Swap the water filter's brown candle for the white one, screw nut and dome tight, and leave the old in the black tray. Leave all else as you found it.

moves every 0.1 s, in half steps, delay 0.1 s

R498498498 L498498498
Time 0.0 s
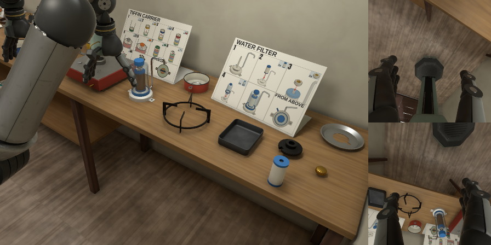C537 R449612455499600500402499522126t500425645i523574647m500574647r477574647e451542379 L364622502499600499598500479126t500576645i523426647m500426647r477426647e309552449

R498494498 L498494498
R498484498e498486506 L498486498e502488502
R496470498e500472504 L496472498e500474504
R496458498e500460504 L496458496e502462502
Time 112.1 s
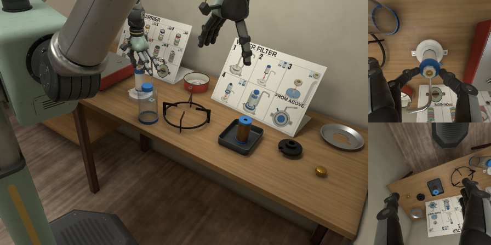C537 R532577437500600501437499578126t500425645i523574647m500574647r477574647e487508377 L457652555500600500412500548037t500528645i523399630m500473647r477398629e388555569

L498498500500394498500e502496498
L498498500500432500500
hold
hold
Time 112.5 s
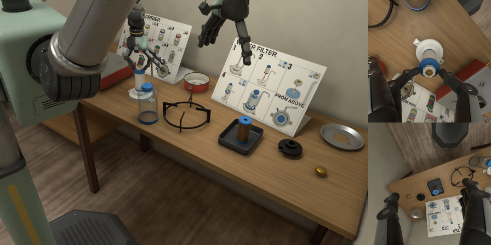C537 R532577438500600501437499578126t500425645i523574647m500574647r477574647e487508377 L456652555500600500400500499037t500528645i523399630m500473647r477398629e388555569

L498498498500500498500
hold
hold
hold
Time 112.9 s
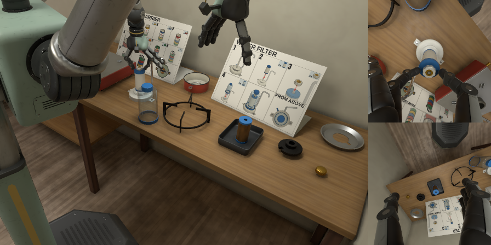C537 R532577438500600501437499578126t500425645i523574647m500574647r477574647e487508377 L456652555500600500400500499037t500528645i523399630m500473647r477398629e388555569

hold
L498498500500500502500t500497500m500503500
Lt500493500m500507500
Lt500490500m500510500
Lt500489500m500511500
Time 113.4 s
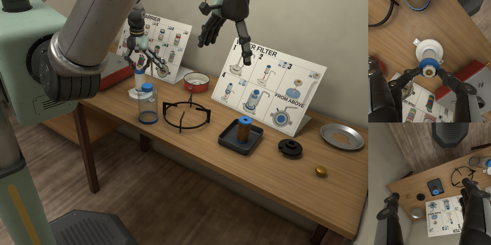C537 R532577438500600501437499578126t500425645i523574647m500574647r477574647e487508377 L456652555500600500400500499026t500523645i523399630m500479647r477398629e388555569

L498498498500502500500t500492498i500500499m500513496r500502502
Lt500482492i500502502m500529485r500504503
L498500498t500471483i500505504m500544470r500506505
L498500498500508500500t500469481i500506505m500546467r500506505
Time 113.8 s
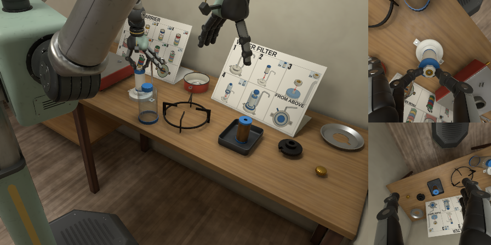C537 R532577438500600501437499578126t500425645i523574647m500574647r477574647e487508377 L457652555499600500400499500019t500519644i523402633m500482646r477401632e389555569

L498498498500548500500t500467481i500507505m500548467r500506505e506488496
L498496498500590500500i500507505r500507505
L498496498500610500500r500507504
L498498498500614500500i500505503r500507504e507480490
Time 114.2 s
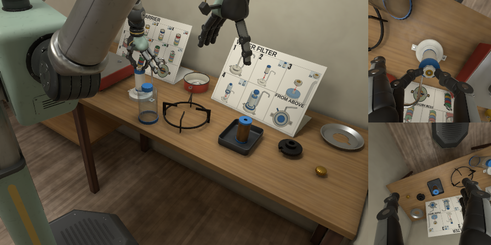C537 R532577438500600501437499578126t500425645i523574647m500574647r477574647e487508377 L456652555500600500410500543018t500518644i523409639m500482646r477408637e389553569

L498496498500616500500r500507504
L498496498500616500500i500504502r500506504
L498498498502614500500i500504502r500506503e510496495
L498496498502616500500i500504502r500506503
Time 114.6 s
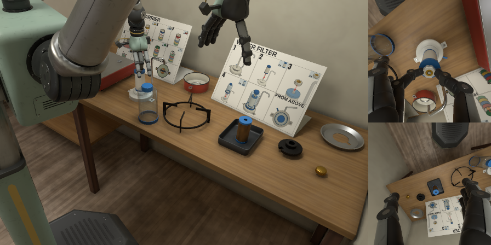C537 R532577438500600501437499578126t500425645i523574647m500574647r477574647e487508377 L457652555500600499484500599018t500518644i523415642m500482646r477417642e389549567

L498496498502614500500i500504502r500506503
L496498498502614500500i500504502e506504500
L496496498502614500500
L496496498500616500500i500503501e504504500
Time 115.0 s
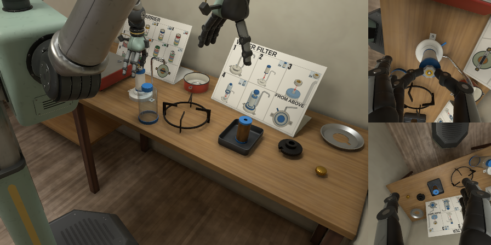C537 R532577437500600501437499578126t500425645i523574647m500574647r477574647e487508377 L457652555500600500556500583018t500518644i523419644m500482646r477422645e390548567

L496498498500614502500e504508502
L496498498502614500500
L496498498502614500500
L496496498500614500500e502502500
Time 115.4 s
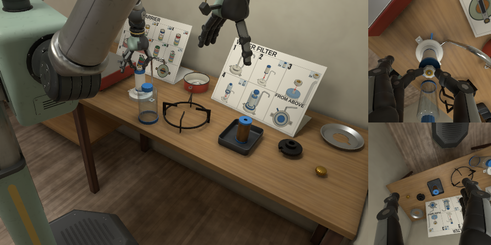C537 R532577438500600501437499578126t500425645i523574647m500574647r477574647e487508377 L457653555499600500600501501018t500518644i523421645m500482646r477423645e390548566

L496496500500614500500
L496498500500616500500e498508504
L496498500502614500500
L496498500500614498500
